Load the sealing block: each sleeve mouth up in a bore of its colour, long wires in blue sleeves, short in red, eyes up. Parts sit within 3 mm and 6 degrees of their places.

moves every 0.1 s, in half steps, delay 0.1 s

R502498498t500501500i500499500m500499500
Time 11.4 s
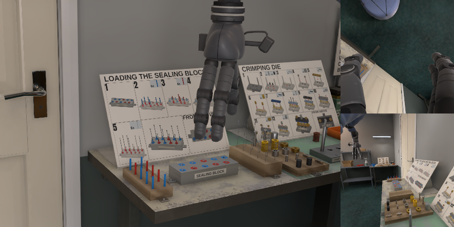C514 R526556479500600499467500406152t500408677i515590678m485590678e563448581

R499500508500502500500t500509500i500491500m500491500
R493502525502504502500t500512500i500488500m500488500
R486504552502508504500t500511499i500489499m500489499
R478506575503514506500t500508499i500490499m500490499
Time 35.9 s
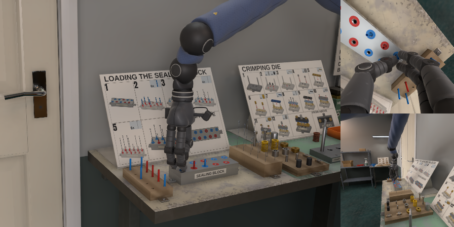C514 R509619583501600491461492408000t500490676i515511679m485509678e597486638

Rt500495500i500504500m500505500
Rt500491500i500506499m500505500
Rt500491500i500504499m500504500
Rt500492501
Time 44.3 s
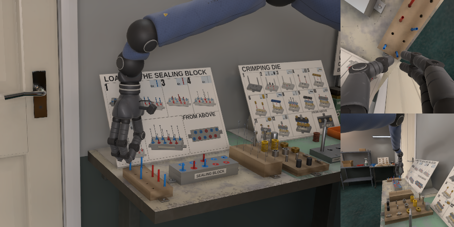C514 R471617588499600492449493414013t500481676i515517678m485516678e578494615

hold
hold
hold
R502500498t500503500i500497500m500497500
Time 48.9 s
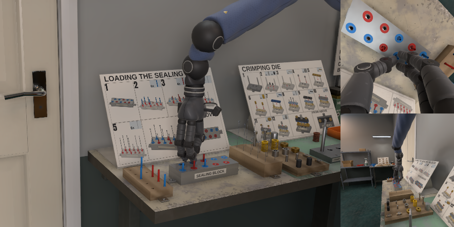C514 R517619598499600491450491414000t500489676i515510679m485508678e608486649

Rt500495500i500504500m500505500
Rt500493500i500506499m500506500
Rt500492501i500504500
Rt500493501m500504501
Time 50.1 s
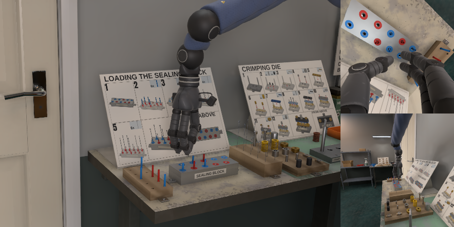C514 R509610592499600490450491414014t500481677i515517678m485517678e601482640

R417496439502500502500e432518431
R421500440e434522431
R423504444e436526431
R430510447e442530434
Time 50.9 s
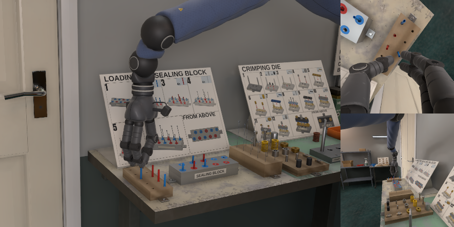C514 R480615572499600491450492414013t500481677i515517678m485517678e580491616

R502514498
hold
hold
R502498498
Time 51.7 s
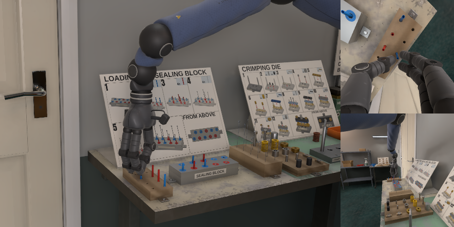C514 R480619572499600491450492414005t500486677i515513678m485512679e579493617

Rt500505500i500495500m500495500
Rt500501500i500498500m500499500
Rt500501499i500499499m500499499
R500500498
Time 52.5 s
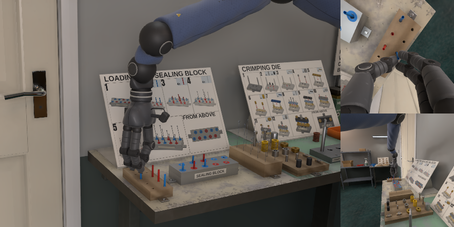C514 R481615572499600491450492414000t500491676i515511678m485506678e580490617

R513420507e520454496
R537434524
R561454544
R575476556
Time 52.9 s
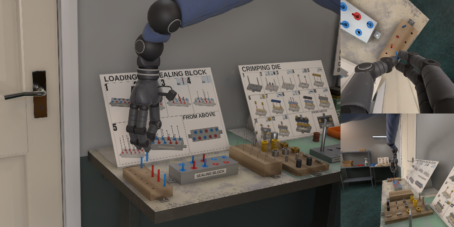C514 R488601578498600492450492414000t500491676i515510678m485506678e589480623

R579494558e558486568
R572508552e551494561
R563518545e542504554
R552528533
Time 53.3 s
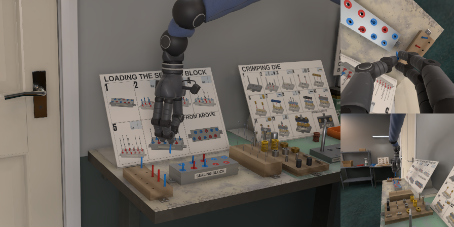C514 R504602590498600491450491414000t500491676i515510678m485506678e602478638

R537532524
R522532514
R509526505
R502512498
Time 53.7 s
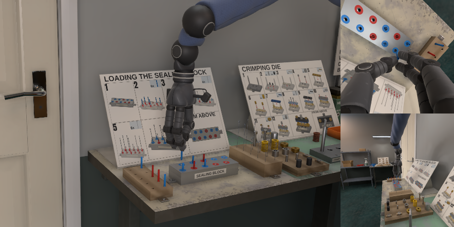C514 R509609594499600491450492414000t500491676i515510678m485506678e604481642

hold
R502496498
hold
R502500498
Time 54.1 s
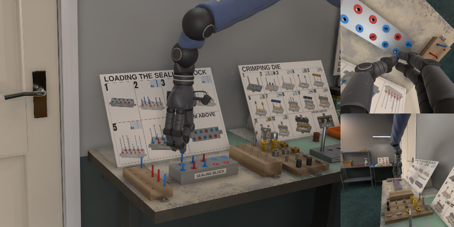C514 R509610594499600491450492414000t500491676i515510678m485506678e604482643

R502506498
R502514498
R502526500
R500534498e488522499
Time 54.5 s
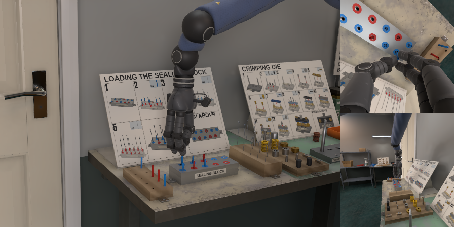C514 R509614594499600491450492414000t500491676i515510678m485506678e603484643

R500532498
R500522496
R502512498
hold
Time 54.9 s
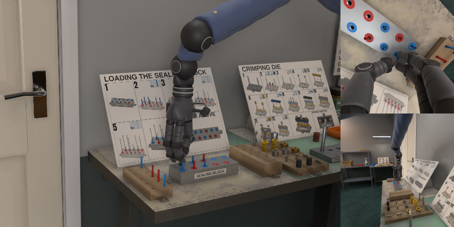C514 R509619594499600491450492414000t500491676i515510678m485506678e602487643

hold
hold
Rt500501500i500498500
Rt500499500i500499500m500499500
Rt500498500i500501500m500502500
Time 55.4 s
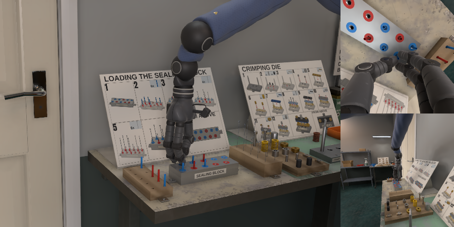C514 R509619594499600491450492414000t500491676i515511679m485506678e602487643

Rt500497500i500503500m500503500
Rt500496500i500504500m500505500
Rt500492500i500507499m500509500
Rt500491500i500504499
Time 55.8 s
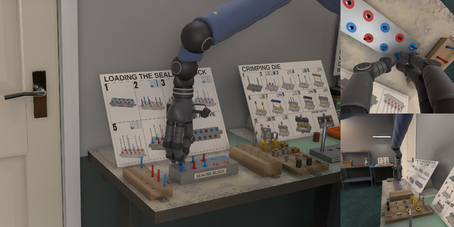C514 R509619594499600491450492414001t500488676i515514678m485509678e602487643

Rt500492501i500502500
Rt500494501
hold
R500486498t500497501m500501500
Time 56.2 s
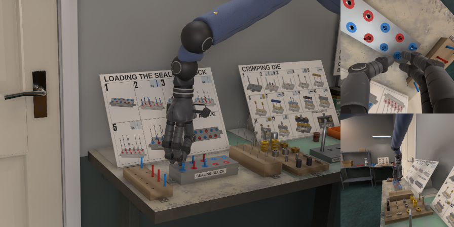C514 R509619594499600491450492414013t500481676i515517678m485516678e602487643

R500462496t500498501
R484448482t500502500
R455456457t500503500e465486454
R431478439t500503500e440500434
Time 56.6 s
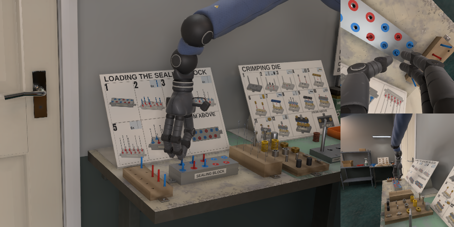C514 R506612592498600491450491414015t500479677i515517678m485516678e600483639

R424498434e434516431
R433512443e441528440
R451524455500502502500e451534455
R471530471
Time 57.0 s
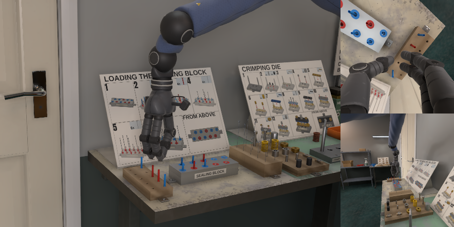C514 R491613579499600491449492414013t500482677i515517678m485517678e587487625

R488532485
R497522494
hold
R500500498
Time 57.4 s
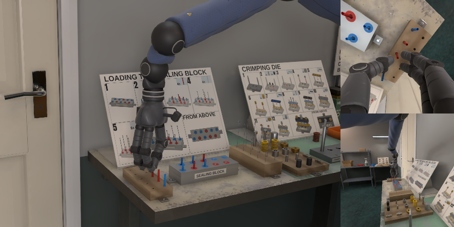C514 R488619577499600491449492414013t500482677i515517678m485517678e585491624

hold
R502498498
R502498498t500505500i500495500m500496501
R500500498
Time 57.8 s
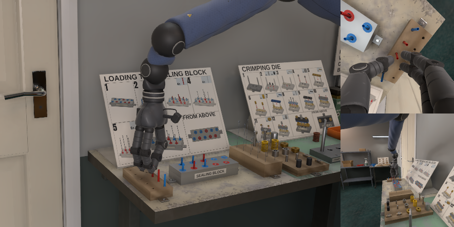C514 R488619577498600491449492414013t500482677i515517678m485517678e585491625

Rt500506500i500495500m500495500
R502500498t500505500i500495500m500494500
R502498498t500505500i500495500m500494500
Rt500502499i500499499m500499499
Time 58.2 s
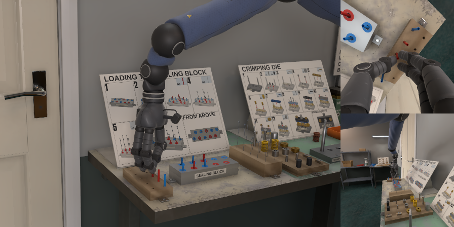C514 R488619577498600491449492414000t500489677i515510679m485509679e585491625

Rt500502499i500498499m500499499
Rt500503499i500497499m500499499
R502484498
R502462498
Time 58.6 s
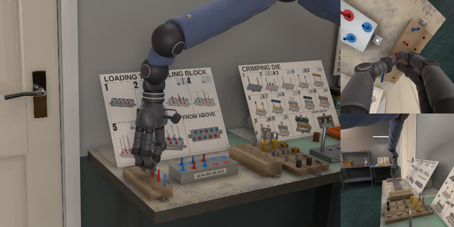C514 R488618577498600491449492414000t500491677i515510678m485508677e585491625

R502438498e509466489
R504420500
R525424509
R561452526
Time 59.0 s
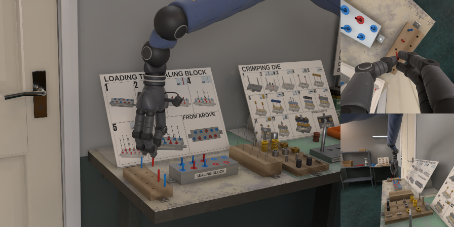C514 R490604578498600491449492414000t500491677i515510679m485508677e590481625

R585476537
R593488542e563480564
R593494542
R593498540
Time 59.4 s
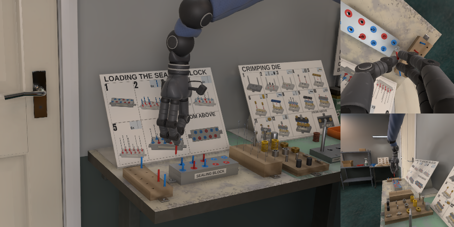C514 R510601587498600491449491414000t500491677i515510679m485508677e605476640

R593502540
R595506540e566496553
R591508538
R584510535
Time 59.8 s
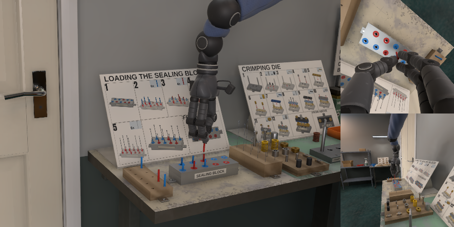C514 R527602595498600491449491414000t500491677i515510679m485508677e617475650

R572516530
R555522524
R536526514
R517528504e499514506
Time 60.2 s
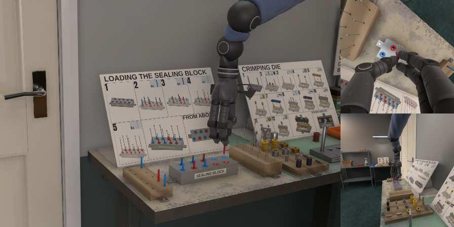C514 R542607602498600491449491414000t500491677i515510679m485508677e630478661

R504520500e492508499
R500508496e494506501
R502500498502500500500e496506502
hold
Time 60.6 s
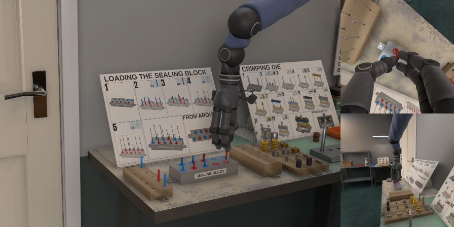C514 R542610602499600491449492414000t500491677i515510679m485508677e629479661

hold
R502506498
R502514500500500498500
R502526500
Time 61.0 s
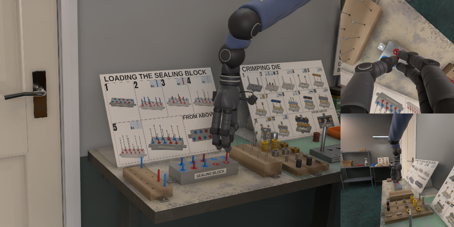C514 R543611602499600492449492414000t500491677i515510679m485508677e629479661

R500532498498500498500
R500532498
R500524498
R502512496
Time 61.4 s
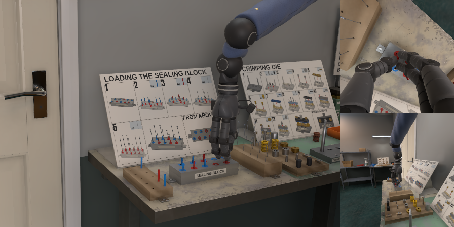C514 R543619602500600490449492414000t500491677i515510679m485508677e626485662

hold
hold
hold
Rt500501500i500498499
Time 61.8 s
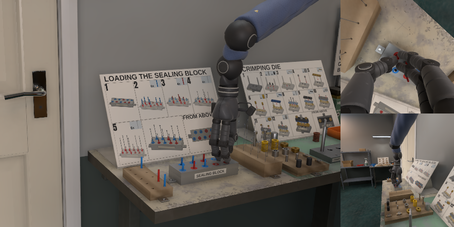C514 R543619602500600491449492414000t500491677i515510679m485508677e626485662

Rt500499500i500499500
Rt500498500i500502500m500502500
Rt500497500i500503500m500503500
Rt500496500i500504500m500505500
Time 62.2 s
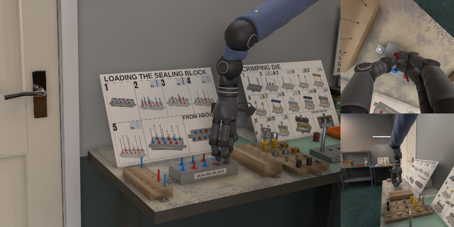C514 R543619602500600491449492414000t500490676i515512679m485509677e626485662

Rt500491500i500506499m500507500
Rt500491500i500504499
Rt500492501m500504501
Rt500494501
